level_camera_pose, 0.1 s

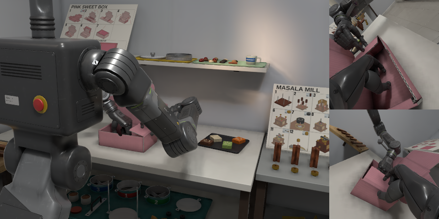R -65 455 1350, -47 86 18, -80 -50 31, 23, tips 15 21 124, 14 73 125, 6 43 74, -10 40 66, -21 39 59. L -180 519 1384, 1 100 4, -92 0 38, 19, tips 15 -21 124, 16 -67 124, 6 -44 73, -10 -40 65, -21 -40 58. Base. Camera 536, 0 26 97, 100 -2 0
R484614587453586518420450531023t500500500i500500500m500500500r500500500l500500500 L455630596501600504408500538019t500500500i500500500m500500500r500500500l500500500 B500500500

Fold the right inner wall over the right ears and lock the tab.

R483616588468594513413465534023t500501500i499503500 L455632596501600504408499538021t500499500i499495501m500500499l501500499
